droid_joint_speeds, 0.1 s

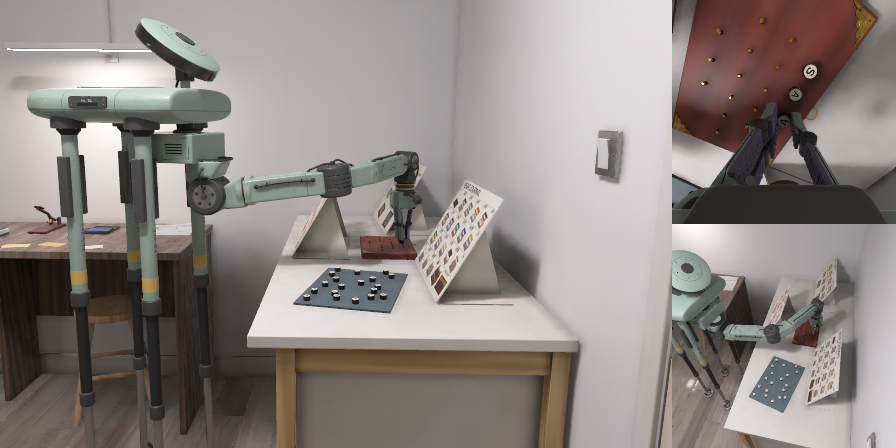R joints -8 97 -88 62 95 -95 -64, 729 411 63, 0 0 -100, 71 70 0, 16. Torso joints 609. Base. Camera 1022 -1515 462, -26 95 -19, 96 27 1

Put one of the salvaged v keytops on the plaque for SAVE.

[0.02, -0.06, -0.01, 0.06, -0.04, 0.04, 0.03, 0.93, 0.000, 0.000, 0.000, 0.00]
